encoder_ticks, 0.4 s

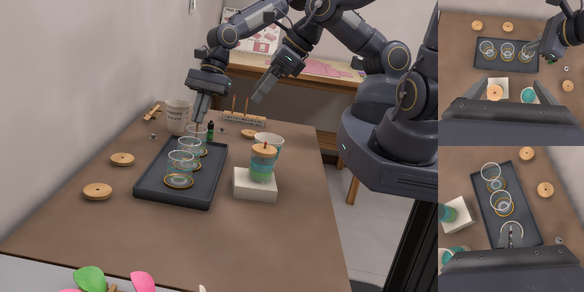R joints -17 64 14 67 -14 40 -44, 577 135 118, 12 46 -88, 97 -26 0, 5. L joints -70 11 -65 126 -28 25 25, 430 201 230, 48 0 -88, 0 -100 0, 100. Torso joints 556. Base. Camera 420 1112 462, 9 -92 -39, -98 -14 12
1850,2780,2212,2815,1894,2505,1549,5,1253,2174,1311,3480,1730,2330,2338,100,556,0,0,2048

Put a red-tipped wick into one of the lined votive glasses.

1855,2799,2210,2817,1891,2484,1545,16,1253,2174,1311,3480,1731,2330,2337,100,556,0,0,2048
